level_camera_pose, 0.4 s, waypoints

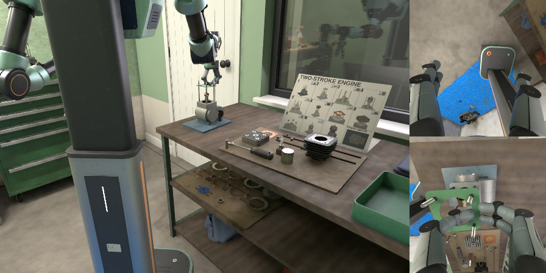R 27 329 1445, -3 100 -1, 73 3 69, 7, tips 0 -14 130, 12 9 131, -12 9 131. L -536 367 1133, 0 100 0, 100 0 -8, 126, tips 0 75 145, 12 -74 147, -12 -74 147. Base. Camera 540, -1 40 92, 100 2 0
R507582611497600499573503569007t500500500i500500500m500500500 L366592533500600500600500492126t500500500i500500500m500500500 B500500500

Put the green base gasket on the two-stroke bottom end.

R507583612497600499573502569001t500504498i500497498m500497499 L366591533500600500600500492126 B500500501
